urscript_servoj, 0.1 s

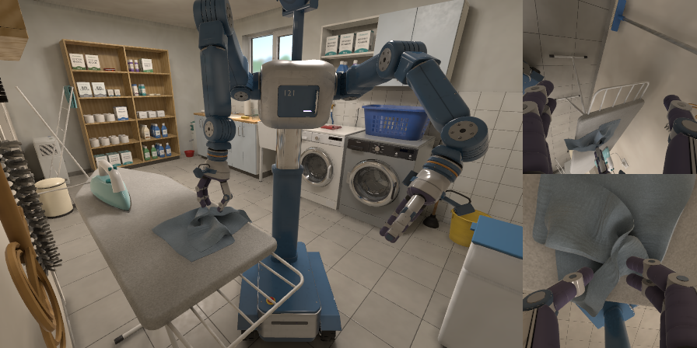R joints 131 9 115 126 16 -15, 484 -291 950, 7 -13 -99, -50 -86 8, 39, tips 0 -29 145, 12 27 147, -12 28 147. L joints 108 4 54 46 -52 110, 729 128 1012, 20 -57 -79, 75 -43 50, 126, tips 0 75 145, 12 -74 147, -12 -74 147. Torso joints 838. Camera 1152 -136 1296, -94 -1 -34, -1 100 0
servoj([2.2876, 0.1597, 2.0117, 2.1907, 0.2810, -0.2544]) # right
rq_move(176) # right
set_thumb([0.000, -0.029, 0.145]) # right
set_index([0.012, 0.027, 0.147]) # right
set_middle([-0.012, 0.028, 0.147]) # right
servoj([1.8923, 0.0705, 0.9499, 0.8100, -0.9043, 1.9270]) # left
rq_move(0) # left
set_thumb([0.000, 0.075, 0.145]) # left
set_index([0.012, -0.074, 0.147]) # left
set_middle([-0.012, -0.074, 0.147]) # left
set_torso([0.838])

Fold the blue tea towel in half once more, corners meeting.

servoj([2.2441, 0.1519, 2.0001, 2.1073, 0.2478, -0.2232]) # right
set_index([0.012, 0.028, 0.147]) # right
servoj([1.8936, 0.0701, 0.9519, 0.8111, -0.9039, 1.9265]) # left
